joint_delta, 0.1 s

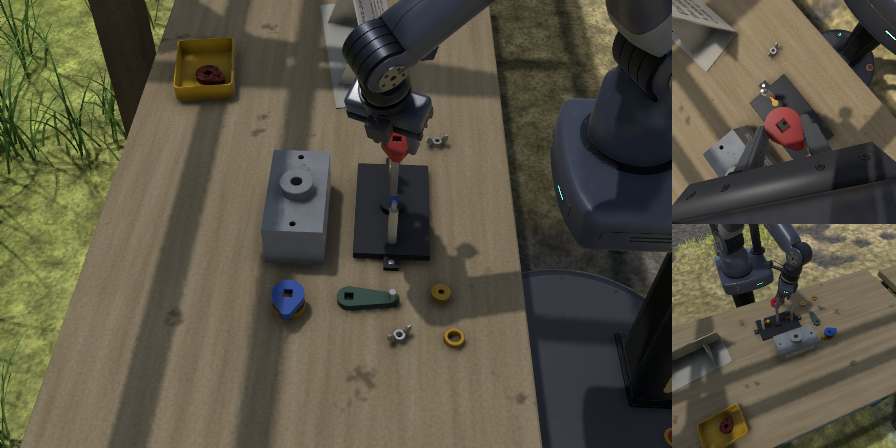R joints -23 35 89 -16 73 -37, 441 97 167, -14 -35 -93, -92 39 -1, 47. Torso joints 564. Base. Camera 471 964 958, 5 -66 -75, -100 -6 -1

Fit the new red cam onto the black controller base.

R500505503499492503491 B500500500
